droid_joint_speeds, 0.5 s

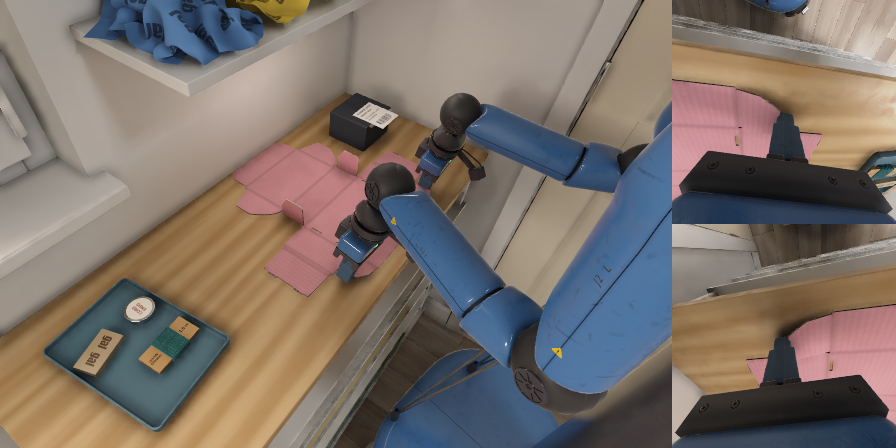R joints -18 -2 99 -9 -88 7, 448 -133 21, 19 -10 -98, -17 98 -14, 0. L joints -14 -11 108 -11 -91 22, 393 183 22, 15 17 -97, -17 98 14, 0. Torso joints 738. Base. Camera 93 560 674, 45 -51 -73, -70 -71 6

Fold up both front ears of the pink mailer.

[0.04, 0.01, 0.19, 0.33, -0.14, 0.01, 1.00, 0.05, 0.01, 0.19, 0.32, -0.08, -0.02, 1.00, -0.001, 0.000, 0.000, 0.000]
